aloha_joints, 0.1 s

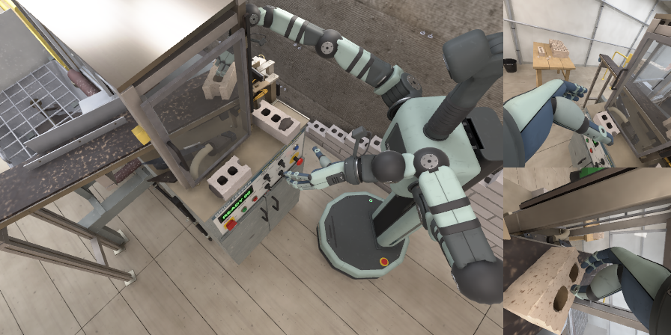R joints 121 28 12 21 -45 -64 -57, 685 -342 1270, 50 -12 -86, 36 93 8, 34, tips 13 16 104, 20 62 105, 5 63 105, -8 34 56. L joints 160 47 80 124 73 -3 60, 450 123 1386, 53 -71 -46, -76 -64 12, 81, tips 13 10 103, 18 -89 104, 3 -89 105, -11 -90 102. Torso joints 796. Camera 523 471 2043, 7 -46 -88, -100 1 -9
[2.801, 0.814, 1.391, 2.157, 1.272, -0.056, 1.049, 1.00, 0.013, 0.010, 0.103, 0.018, -0.089, 0.104, 0.003, -0.089, 0.105, -0.011, -0.090, 0.102, 2.107, 0.491, 0.216, 0.370, -0.778, -1.121, -0.993, 0.42, 0.013, 0.016, 0.104, 0.020, 0.062, 0.105, 0.005, 0.063, 0.105, -0.008, 0.034, 0.056, 0.796]

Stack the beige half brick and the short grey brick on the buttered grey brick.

[2.801, 0.814, 1.391, 2.156, 1.272, -0.055, 1.048, 1.00, 0.013, 0.010, 0.103, 0.018, -0.089, 0.104, 0.003, -0.089, 0.105, -0.011, -0.090, 0.102, 2.074, 0.502, 0.263, 0.361, -0.725, -1.141, -1.047, 0.42, 0.013, 0.016, 0.104, 0.020, 0.063, 0.105, 0.005, 0.062, 0.105, -0.008, 0.034, 0.055, 0.796]
